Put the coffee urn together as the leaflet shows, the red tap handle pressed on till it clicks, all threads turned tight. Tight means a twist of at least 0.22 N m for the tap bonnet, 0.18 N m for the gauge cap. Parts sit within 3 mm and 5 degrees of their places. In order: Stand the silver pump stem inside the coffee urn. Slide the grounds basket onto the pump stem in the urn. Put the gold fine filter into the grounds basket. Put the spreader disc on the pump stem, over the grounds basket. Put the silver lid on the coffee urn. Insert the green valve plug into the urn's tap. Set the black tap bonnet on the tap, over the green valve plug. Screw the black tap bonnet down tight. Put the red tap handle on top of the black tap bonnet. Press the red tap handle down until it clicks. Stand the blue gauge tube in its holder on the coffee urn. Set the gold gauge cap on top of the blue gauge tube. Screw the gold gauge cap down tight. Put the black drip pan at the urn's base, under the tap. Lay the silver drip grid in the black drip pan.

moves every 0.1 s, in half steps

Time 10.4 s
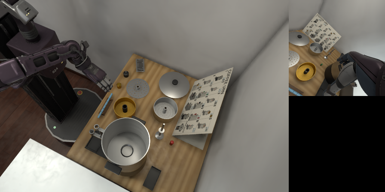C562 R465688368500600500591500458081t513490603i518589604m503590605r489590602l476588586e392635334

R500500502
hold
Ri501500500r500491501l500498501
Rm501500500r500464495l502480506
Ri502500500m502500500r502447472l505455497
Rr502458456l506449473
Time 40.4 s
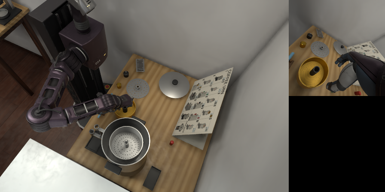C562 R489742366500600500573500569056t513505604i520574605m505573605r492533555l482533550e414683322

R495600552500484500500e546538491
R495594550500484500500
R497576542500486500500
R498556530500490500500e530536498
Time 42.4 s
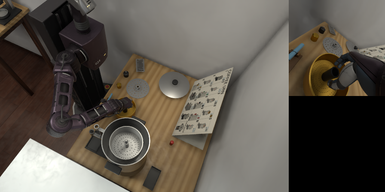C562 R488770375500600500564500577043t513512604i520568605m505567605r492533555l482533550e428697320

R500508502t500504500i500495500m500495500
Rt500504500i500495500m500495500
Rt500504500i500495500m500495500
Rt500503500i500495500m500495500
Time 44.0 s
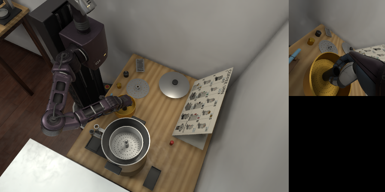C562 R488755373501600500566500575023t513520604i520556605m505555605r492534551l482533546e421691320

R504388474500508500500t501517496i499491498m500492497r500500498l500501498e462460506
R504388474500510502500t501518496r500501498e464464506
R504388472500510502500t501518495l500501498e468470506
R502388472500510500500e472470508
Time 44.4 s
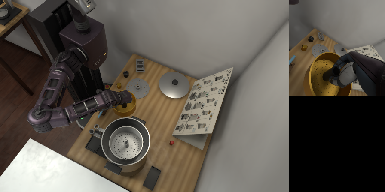C562 R489735368500600500571500571023t513520604i520556605m505555605r492534548l482534544e414684322

R504388472500510500500e480470507
R504388474500510500500i499490497r499501499l500501499e489466509
R504388474500510500500
R504388472500510500500
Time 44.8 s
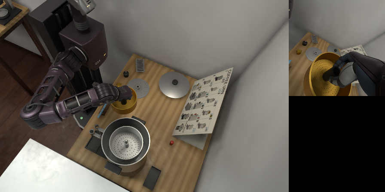C562 R490710361501600500576499565023t513520604i520556605m505555605r491535547l482535543e412677323

R502388472500510500500
R504388472500510502500
R505400460500514502500e509462511
R508418437498522500500e503460514
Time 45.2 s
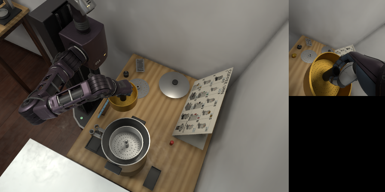C562 R490688354500600500581500559023t513520604i520556605m505555605r491535547l481535543e414670325

R509446415498528500500e491470513
R510472397500534500500e487474513
R513494387500538500500e491484509
R513504387498538500500e498492504
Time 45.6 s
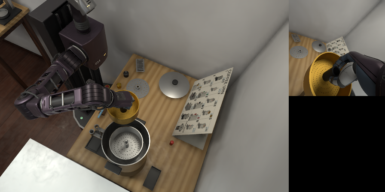C562 R492680334500600501592499540023t513520604i520556605m505555605r491535547l481535543e412664328

R513514389498538500500e506502498
R513524393498538500500e510508495
R510532407498532500500e510512493
R508530431498524500500
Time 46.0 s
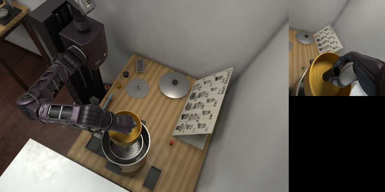C562 R495683315501600501598499518023t513520604i520556605m505555605r491535547l481535543e414665327

R505524456498516500500
R503514480
R502504494t502512497i499493498m500495498r500501500
R500500500
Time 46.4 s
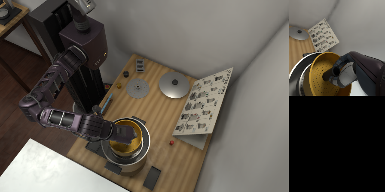C562 R496688307500600500600500509023t513520604i520556605m505555605r491535547l481535543e415666326

R500500502498502500500
hold
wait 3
R500498504
hold
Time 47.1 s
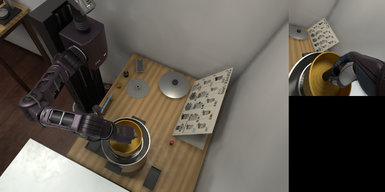C562 R496688307500600500600500508023t514520604i520556605m506555605r491536547l482535542e415666326

hold
hold
R500500504502498500500
R502502502504498500500
R502504502
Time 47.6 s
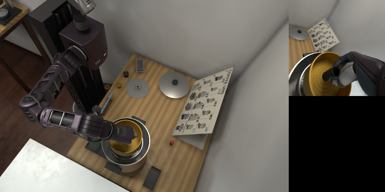C562 R496688307500600501600499509023t514520604i520556605m506555605r491536547l482535542e415666326

R502506502
R500508502
R500508502
R500508502
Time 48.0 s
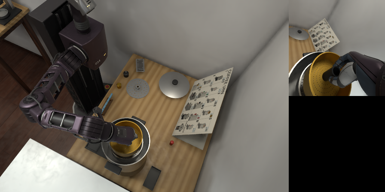C562 R496690306500600501600499509023t514520604i520556605m506555605r491536547l482535542e415667326

R500508504
R500506504
hold
hold
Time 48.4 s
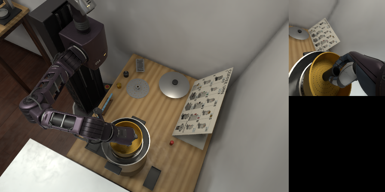C562 R496691307500600501600499509023t514520604i520556605m506555605r491536547l482535542e415668326

hold
R500518502
R500540502
R500562502
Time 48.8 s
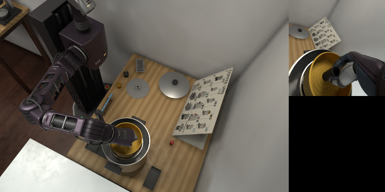C562 R496696307500600501600499509023t514520604i520556605m506555605r491536547l482535542e414670325

R500570502e486528493
R500574504e484526495
R500566504t500513497e486528495
R500548504t500512497e492526495
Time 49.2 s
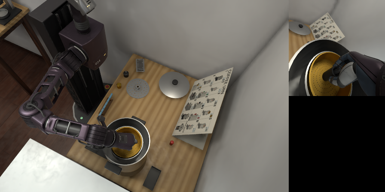C562 R496711307500600501600499509023t513520604i520556605m506555605r491536547l482535542e411675324

R500526502e494520496
R500510502
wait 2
Rt500506499i499497499m500498499
Rt501500500i500499500m500499500
Rt500498500i500502500m500502500
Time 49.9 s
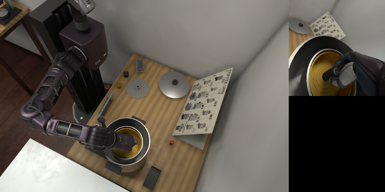C562 R496713307500600501600499509025t513518604i520557605m506556605r491536547l482535542e411678323

R500496504t500496500i500504500m500504500
R500478504t500490500i500512500m500513500r500500501l500500501
R502454504t500488500i500514500m500514500r500500503l501497503
R502424506t500493500i500510500r500499503l500499503
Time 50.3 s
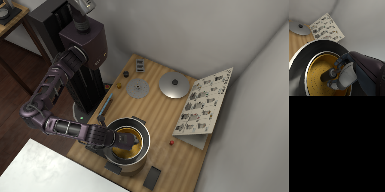C562 R496707307501600501600499509049t513508604i520570606m506569605r491536549l482533544e412676324

R509406511i500504500r500498505l501499505
R530418538500502500500r500499503
R554446567500504500500r500501503l501499503e537454512
R570474588500506500500r500500502e539456514
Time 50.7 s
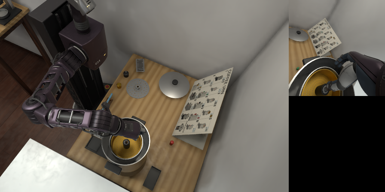C562 R503693315501600501600499507052t513507604i520572606m506572605r491535554l482533549e417669325

R570492598500506500500l500500501e541462513
R564512600500508500500l500500501e541472511
R558526601500508500500r500499501e539476512
R546548595500506498500e535482510
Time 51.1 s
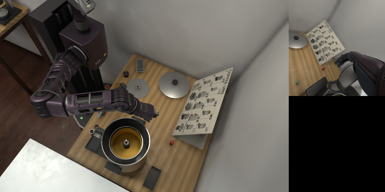C562 R516696335500600501600500502052t513507604i520572606m506572605r492534555l482533550e426661328

R536566590500506498500
R528578588500506500500
R525580585500506500500
R521582587500506500500e550506505
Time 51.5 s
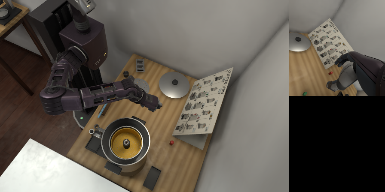C562 R522712352500600500600500498052t513507604i520572606m506572605r492534555l482533550e434659330

R517582587502506500500e556514504
R509580586502506500500
R501580586500506498500
R494580591500506498500
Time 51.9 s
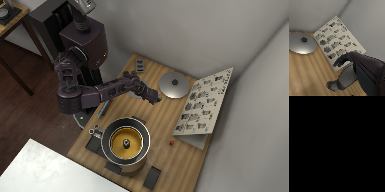C562 R523728370501600500600499494052t513507604i520572606m506572605r492534555l482533550e446661332

R492580591500506500500
R490580589500506500500
R487582587500506500500
R479578587500506500500
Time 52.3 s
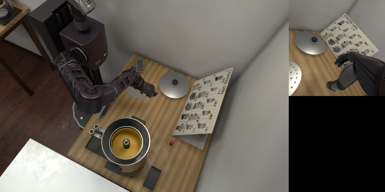C562 R520745387500600500600500490052t513507604i520572606m506572605r492534555l482533550e462670336

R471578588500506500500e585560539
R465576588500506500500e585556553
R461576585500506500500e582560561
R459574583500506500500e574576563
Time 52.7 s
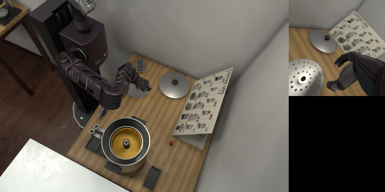C562 R514758402500600500599500487052t513507604i520572606m506572605r492534555l482533550e479682347

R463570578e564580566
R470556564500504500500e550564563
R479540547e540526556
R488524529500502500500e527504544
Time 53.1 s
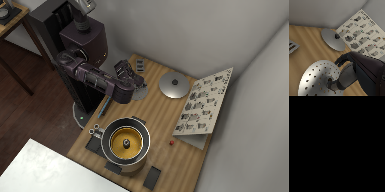C562 R508770415500600500599500484052t513507604i520572606m506572605r492534555l482533550e490694359

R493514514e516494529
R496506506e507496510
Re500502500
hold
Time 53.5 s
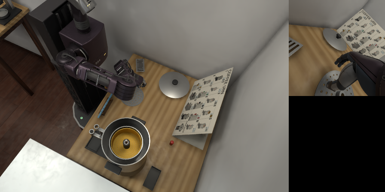C562 R507772417500600500599500484052t513507604i520572606m506572605r492534555l482533550e492693363

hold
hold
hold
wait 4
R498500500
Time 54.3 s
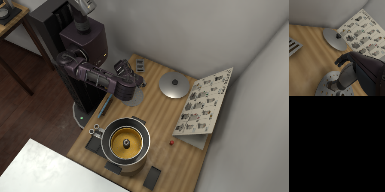C562 R507772417500600500599500484052t513507604i520572606m506572605r492534555l482533550e492694363

hold
hold
hold
R496498496500508500500e504486508
R491494489500516500500e509466521
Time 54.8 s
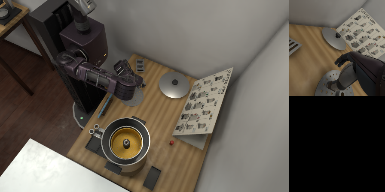C562 R506772416500600500598500482052t513507604i520572606m506572605r492534555l482533550e492693363

R485492479500524500500e512450533
R482492471500530500500e510446537
R478494465500536500500e508452540
R476498463498540500500e510458535
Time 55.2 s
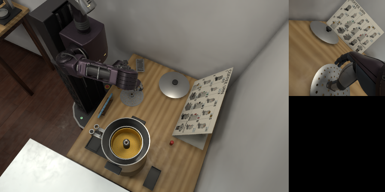C562 R503771411501600501593500463052t513507604i520572606m506572605r492534555l482533550e494683370

R476502463498540500500e508472530
R478506465498538502500e505484522
R482508471500530502500e501494514
R489506481500520500500e502494508
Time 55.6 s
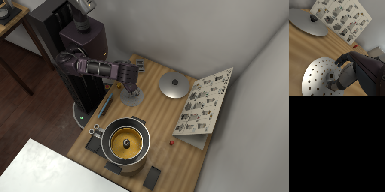C562 R499771403500600500580500441052t513507604i520572606m506572605r492534555l482533550e495679374

R491504491500512500500
R496502496
hold
hold
hold
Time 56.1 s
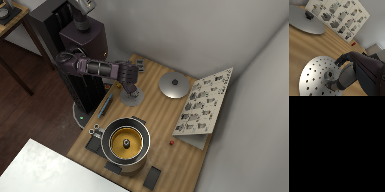C562 R498772402500600500577500436052t513507604i520572606m506572605r492534555l482533550e495680375

R498516502498502500500t500505500i500496500m500495500
R498532502e511526513
R498540500t499505500i500495500m500495500e511532515
R498536500t499504500i500495500m500495500e509526513
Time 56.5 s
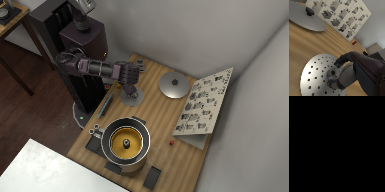C562 R497776402500600500577500436044t513511604i520568606m506567605r492534555l482533550e496684377

R498522500t500504500i500495500m500495500e504520506
Rt500504500i500494500m500495500
Rt500504500i500494500m500495500
Rt500504500i500494500m500495500
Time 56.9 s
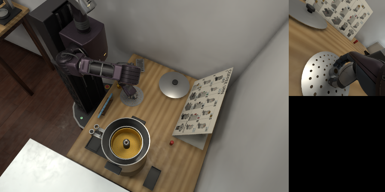C562 R497780401500600500577500436031t513516604i520560606m506560605r492534555l482533550e497686377

Rt500504500i500494500m500495500
Rt500504500i500494500m500495500
R500500502t500504500i500494500m500495500
Rt500504500i500493500m500495500
